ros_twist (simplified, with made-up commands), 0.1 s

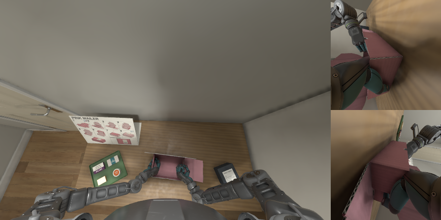R 142 -125 38, 88 -13 -45, 15 99 0, 0, tips 17 37 106, 19 51 108, 6 45 63, -10 43 56. L 156 88 21, 73 2 -68, 9 99 12, 9, tips 10 -37 124, 21 -63 124, 4 -60 124, -12 -62 122. Base. Head 0 69. Camera 216 0 951, 36 0 -93, 0 -100 0

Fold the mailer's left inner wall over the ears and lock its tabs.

right_twist: {linear: {x: 0.000, y: 0.000, z: 0.000}, angular: {x: 0.00, y: 0.00, z: 0.00}}
right_gripper: {position: 0.000}
right_thumb: {thumb_x: -0.010, thumb_y: -0.120, thumb_z: 0.120}
right_index: {index_x: -0.040, index_y: 0.160, index_z: 0.170}
right_middle: {middle_x: 0.001, middle_y: -0.030, middle_z: 0.100}
right_ring: {ring_x: 0.000, ring_y: -0.031, ring_z: 0.040}
left_twist: {linear: {x: 0.000, y: 0.000, z: 0.000}, angular: {x: 0.00, y: 0.00, z: 0.00}}
left_gripper: {position: 0.000}
left_thumb: {thumb_x: 0.000, thumb_y: 0.000, thumb_z: 0.000}
left_index: {index_x: 0.000, index_y: 0.000, index_z: 0.000}
left_middle: {middle_x: 0.000, middle_y: 0.000, middle_z: 0.000}
left_ring: {ring_x: 0.000, ring_y: 0.000, ring_z: 0.000}
cmd_vel: {linear: {x: 0.000, y: 0.000}, angular: {z: 0.00}}
head: {pan: 0.00, tilt: 0.00}
